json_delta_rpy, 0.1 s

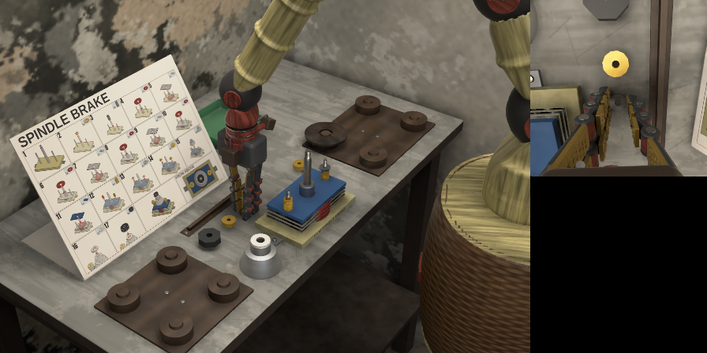R 577 -89 20, 0 0 -100, 91 -42 0, 21. Base. Camera 223 1225 1072, 19 -79 -58, -97 -22 -1

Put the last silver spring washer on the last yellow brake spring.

{"arm": {"position": {"x": 0.0, "y": 0.9, "z": 6.4}, "grip": 0.12}}
